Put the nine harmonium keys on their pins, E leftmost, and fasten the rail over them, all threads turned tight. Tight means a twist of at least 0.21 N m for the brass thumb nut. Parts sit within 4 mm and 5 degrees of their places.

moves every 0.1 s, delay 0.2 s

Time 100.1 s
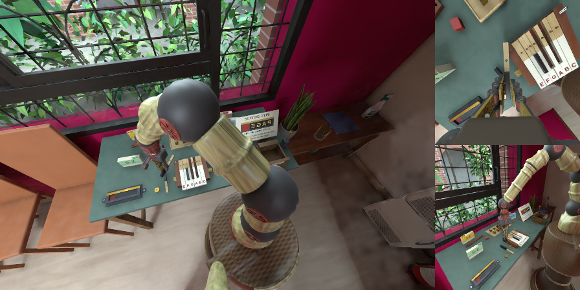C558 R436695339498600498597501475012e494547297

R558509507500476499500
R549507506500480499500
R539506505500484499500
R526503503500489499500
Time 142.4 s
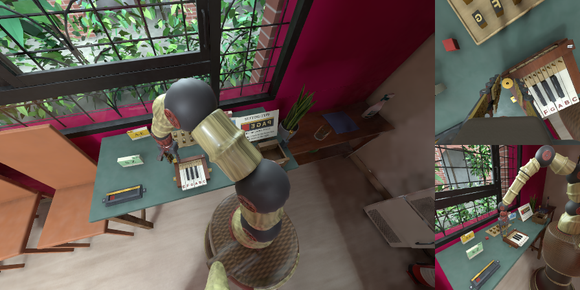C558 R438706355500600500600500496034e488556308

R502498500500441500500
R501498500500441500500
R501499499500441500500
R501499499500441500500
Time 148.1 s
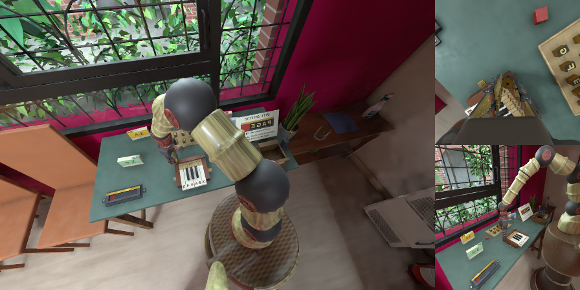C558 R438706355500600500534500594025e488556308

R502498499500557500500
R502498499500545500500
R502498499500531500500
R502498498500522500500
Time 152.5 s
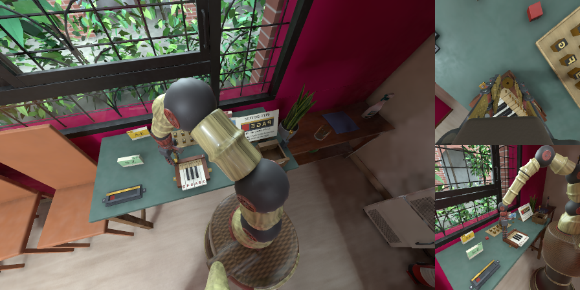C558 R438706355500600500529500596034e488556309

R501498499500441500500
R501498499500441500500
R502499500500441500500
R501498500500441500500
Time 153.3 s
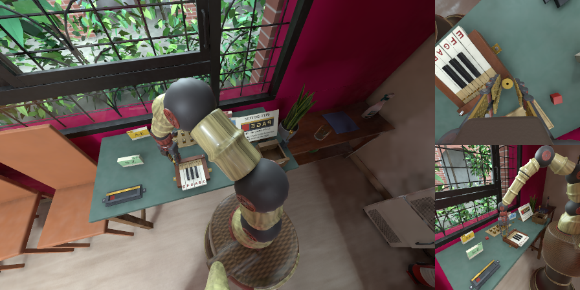C558 R438706355500600499403500523034e487556309

R501498499500445500500
R501498500500464500500
R501498500500485500500
hold
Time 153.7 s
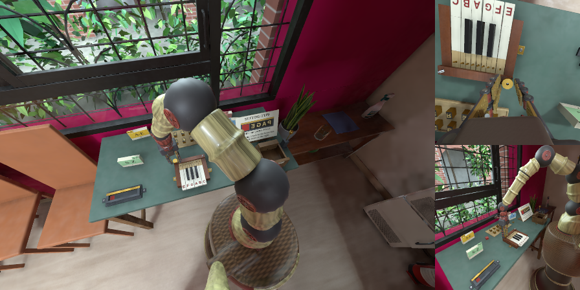C558 R438706355501600500414500449034e487556309

R502498499500500501485
hold
hold
hold
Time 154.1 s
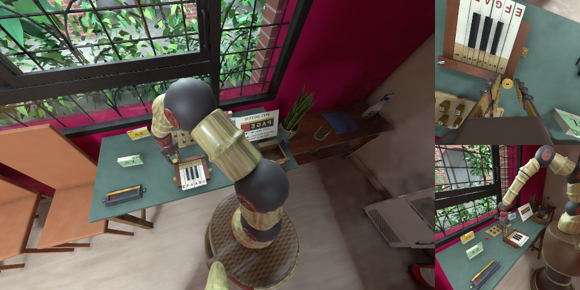C558 R438706355500600500417500444034e488556308

hold
hold
hold
hold
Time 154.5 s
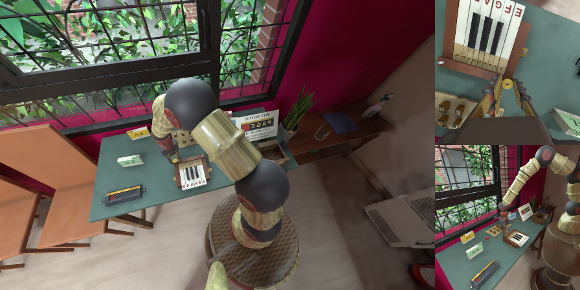C558 R438706355500600500417500444026e488556309

hold
R501498500500500500490
hold
hold
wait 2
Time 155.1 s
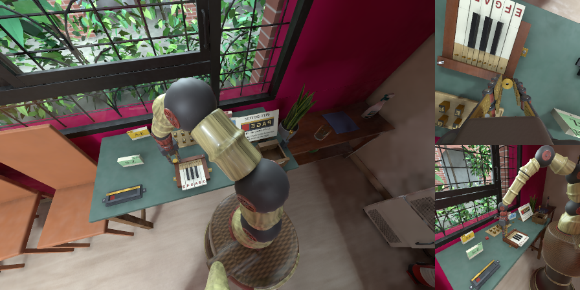C558 R438706355500600500417500444026e488556309

hold
R502498500500523500500
R502498500500546500500
R502498500500560500500
R502498500500561500500
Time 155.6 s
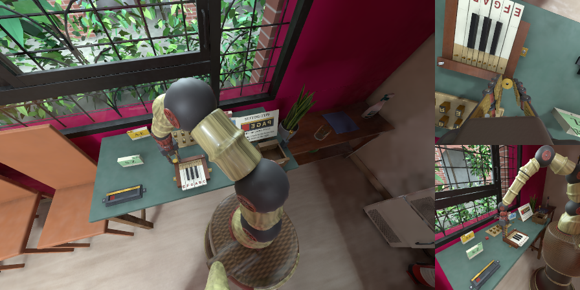C558 R438706355500600500413500452026e488556309

R502498500500561500500
R502498500500561500500
R502498499500561500500
R502498499500561500500
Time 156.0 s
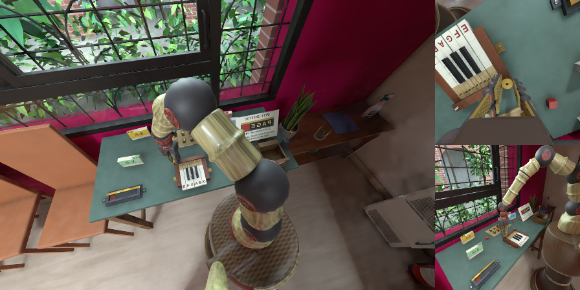C558 R438706355500600500409500541026e488556309

R502498499500561500500
R502498499499561500500
R502498499499561500500
R502498499499560500500
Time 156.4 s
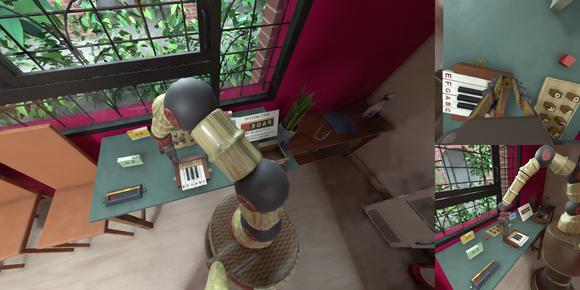C558 R438706355500600500460500592026e488556308

R502498498500560500500
R502498498500560500500
R502498498499561500500
R502498498499561500500
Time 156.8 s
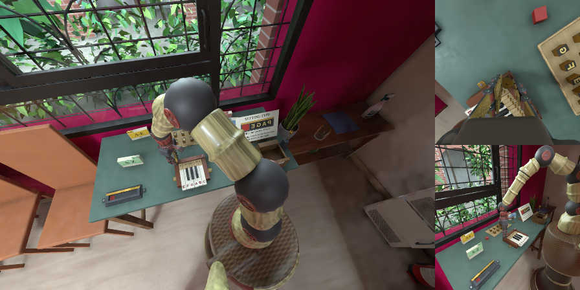C558 R438706355500600500541500591026e488556308

R501498498499561500500
R501498498500560500500
R501498499500560501500
R501498499500560501500
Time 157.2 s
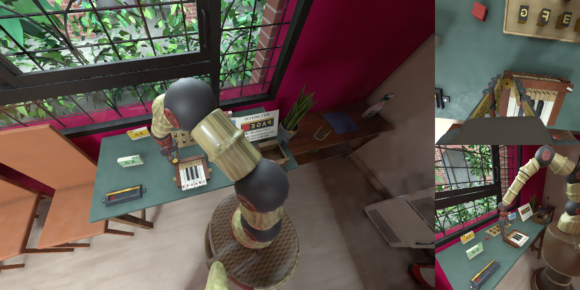C558 R438706355500600500598500520026e487556308

R501498499500561501500
R501498499500561500500
R501498499500561500500
R501498499500560501500
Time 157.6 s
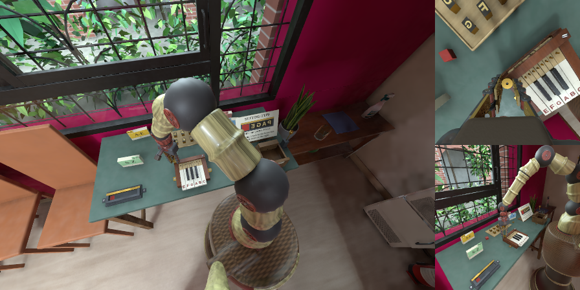C558 R438706355500600500587500450026e487556308

R501498499500560501500
R501498500500560501500
R501498500500561500500
R501498500500557500510
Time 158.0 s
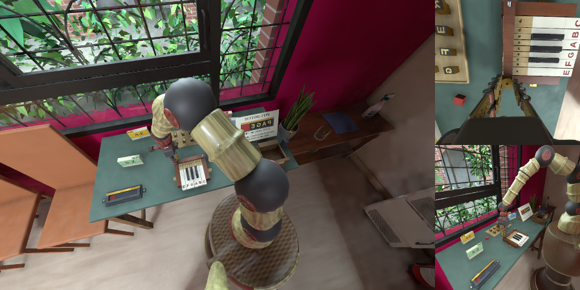C558 R438706355500600500511500401026e488556308

R502498500500538500508
R502498500500516500500
R502498500500497500500
R502498500500483500500
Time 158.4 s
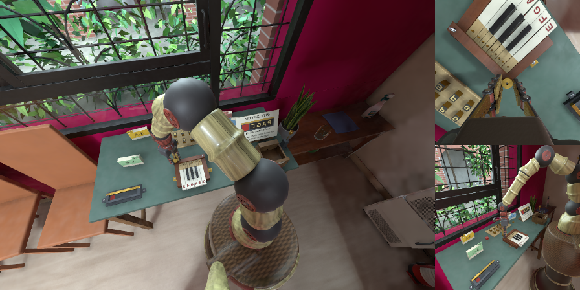C558 R438706355500600500451500413026e488556309

R501499499500465500500
R501499499500450500500
R501499499500443500500
R501498500500441500500
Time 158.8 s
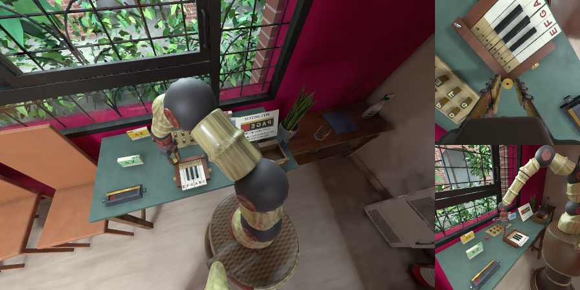C558 R438706355500600500478500402034e487556309

R501498500500441500500
R501498500500441500500
R502498499500441500500
R502498499500441500500
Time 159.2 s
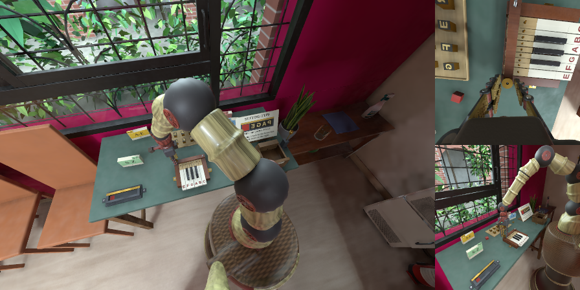C558 R438706355500600500556500417034e487556309

R502498499500441500500
R501499500500441500500
R501499500500441500500
R501498500500441500500
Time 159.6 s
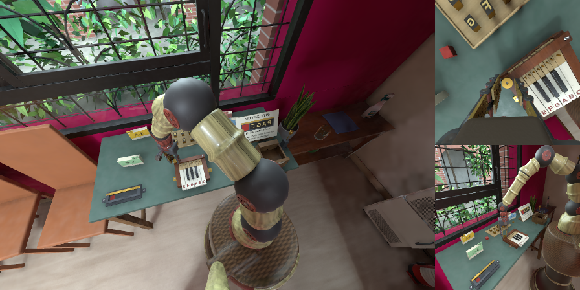C558 R438706355500600500599500484034e487556309

R501498500500441500500
R501498500500441500500
R501498499500441500500
R501498499500441500500
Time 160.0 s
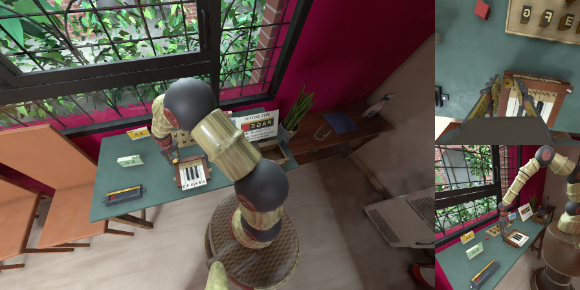C558 R438706355500600500585500552034e487556309

R502498499500441500500
R502499500500441500500
R501498500500441500500
R501498500500441500500
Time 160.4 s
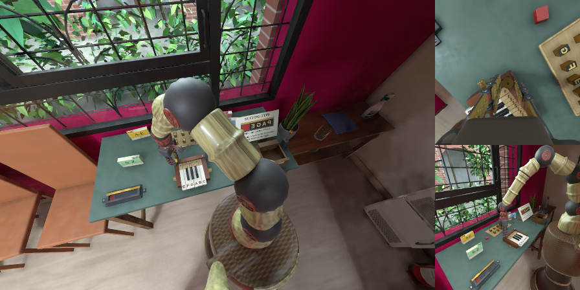C558 R438706355500600500510500599034e487556309

R501498500500441500500
R502499499500441500500
R501498499500441500500
R501498499500441501500
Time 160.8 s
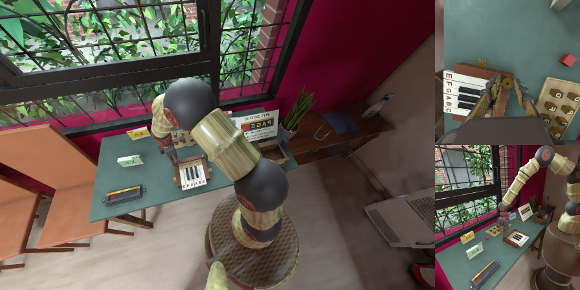C558 R438706355500600499434501575034e487556309

R501498500500441501500
R502499500500441500500
R502498500501441500500
R501498499500445500500
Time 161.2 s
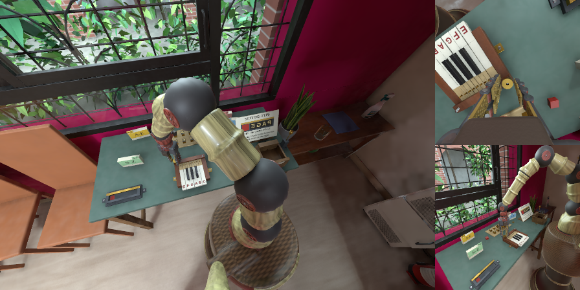C558 R438706355500600499400500504034e487556309

R501498499500464500500
R501499500500485500500
hold
R502498500500500501484
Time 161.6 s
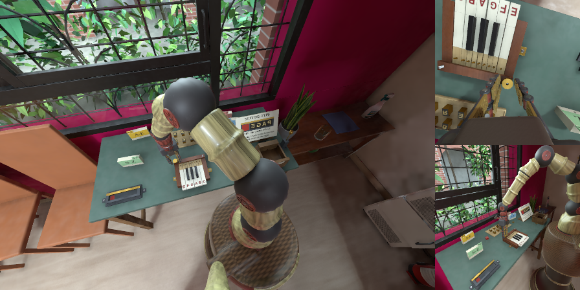C558 R438706355501600500417500445034e487556309

hold
hold
hold
hold
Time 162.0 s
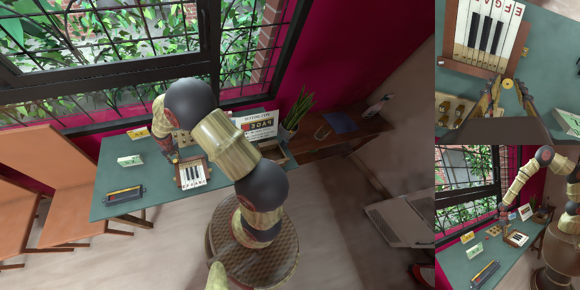C558 R438706355500600500417500444034e488556309

hold
hold
hold
hold
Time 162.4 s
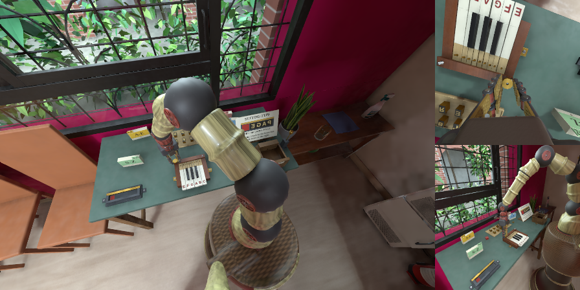C558 R438706355500600500417500444026e488556309

R501498500500500500490
hold
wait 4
R501498500500523500500
R501498500500547500500
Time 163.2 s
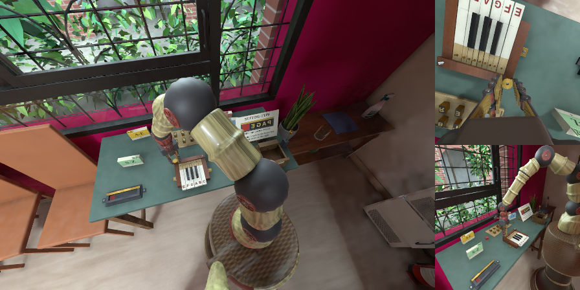C558 R438706355500600499417500444025e487556309

R501498500500560500500
R502498500500557500500
R502498500500545500500
R502498500500531500500
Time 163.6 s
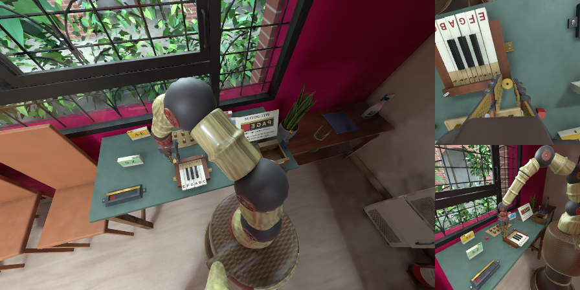C558 R438706355500600500400500502025e488556309

R502498500500522500500
R502498499500520500500
R502498499500520500500
R502498499500522500500
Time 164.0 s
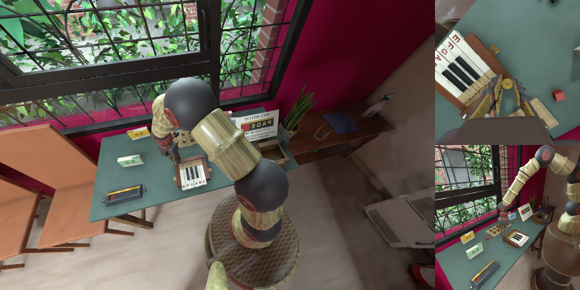C558 R438706355500600500410500544025e488556309

R502498499500535500500
R502498499500550500500
R502498499500558500500
R502498499500560500500
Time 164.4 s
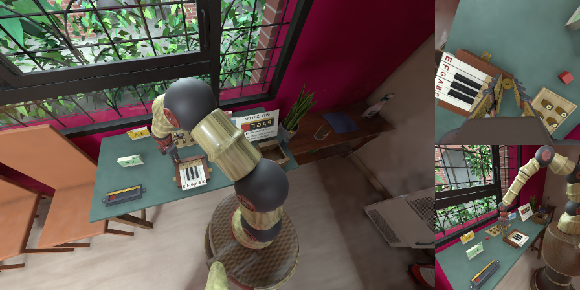C558 R438706355500600500443500582025e488556308

R502498499500560500500
R502498499499558500500
R502498499499545500500
R502498499500531500500
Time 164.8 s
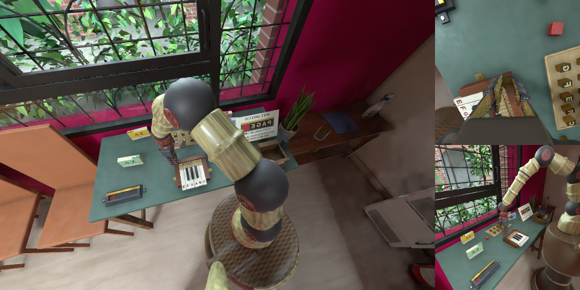C558 R438706355500600500511500599025e488556308

R502498498500522500500
R502498498500520500500
R502498498500520500500
R502498498500522500500
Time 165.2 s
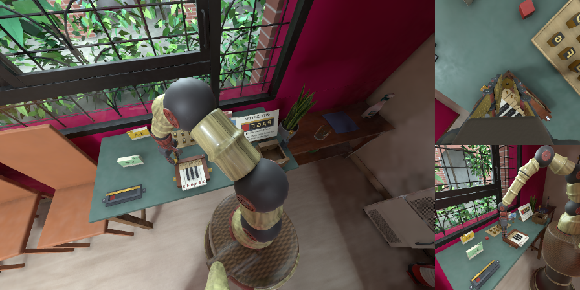C558 R438706355500600500555500584025e487556308

R502498498500535500500
R502498498499550500500
R502498498499558500500
R502498498499560501500
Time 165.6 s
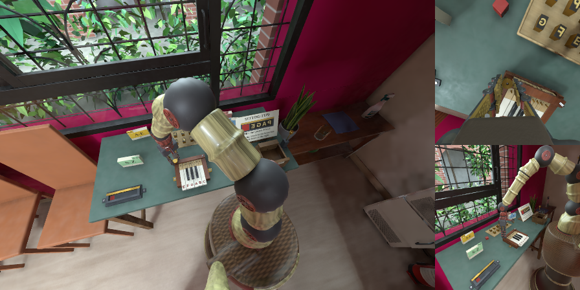C558 R438706355500600500587500549025e487556308

R502498498500560501500
R501498498500561500500
R501498498500561500500
R501498498499561501500
